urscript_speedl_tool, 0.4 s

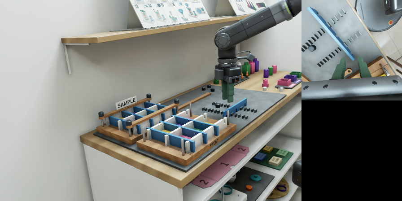R 262 320 964, 0 100 0, 23 0 -97, 30. Base. Camera 414, -3 30 95, 100 9 0

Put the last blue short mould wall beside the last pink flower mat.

speedl(in_tool([0.113, -0.081, 0.020, 0.00, -0.01, -0.74]), a=5)
rq_move(186)
set_base([0.000, 0.000, 0.000])
